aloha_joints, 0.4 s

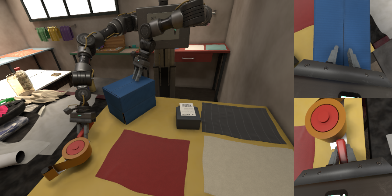R joints 80 31 -119 53 -27 -5 -59, 758 -391 864, 57 -1 -82, -1 -100 0, 22. L joints 97 -14 -103 105 -62 -25 156, 410 -170 1008, 32 -39 -86, -78 -63 0, 31. Torso joints 804. Base. Camera 1176 20 1366, -83 -14 -54, -12 99 -8
[1.696, -0.249, -1.800, 1.839, -1.081, -0.442, 2.719, 0.28, 1.401, 0.546, -2.079, 0.926, -0.471, -0.086, -1.037, 0.20, 0.804, 0.000, 0.000, 0.000]

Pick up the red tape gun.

[1.635, -0.252, -1.848, 1.804, -1.041, -0.485, 2.669, 0.27, 1.397, 0.542, -2.119, 0.925, -0.422, -0.084, -1.011, 0.00, 0.827, 0.000, 0.000, 0.000]
